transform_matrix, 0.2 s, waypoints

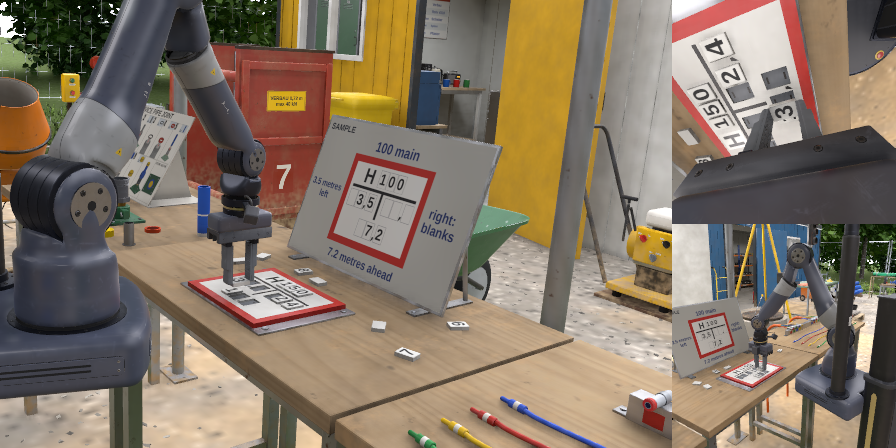R 358 208 54, 1 0 -100, -95 -30 0, 35. Base. Camera 70 -1060 486, 34 91 -24, 94 -34 6
matrix: 0.302 -0.953 0.006 0.358 -0.953 -0.302 -0.005 0.208 0.006 -0.005 -1.000 0.054; gripper: 0.035
base: 0.000 0.000 0.000

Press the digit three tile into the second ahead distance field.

matrix: 0.304 -0.953 0.007 0.359 -0.953 -0.304 -0.003 0.208 0.005 -0.005 -1.000 0.045; gripper: 0.025
